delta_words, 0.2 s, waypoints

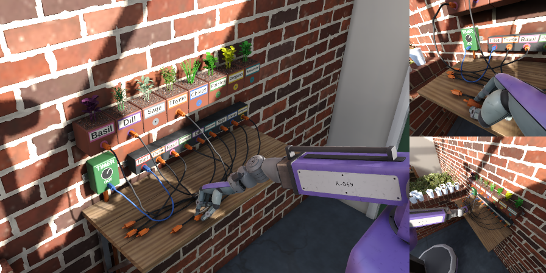R -9 852 919, -41 72 -56, -78 4 62, 0, tips 15 36 122, 16 61 122, 7 33 74, -8 30 67, -17 31 59. Base. Camera 878, 0 53 85, 100 0 0

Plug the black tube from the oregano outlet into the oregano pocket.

R right 1 up 8 away 2t502508498i501494499m500500500r500500498l501500501 B500500500
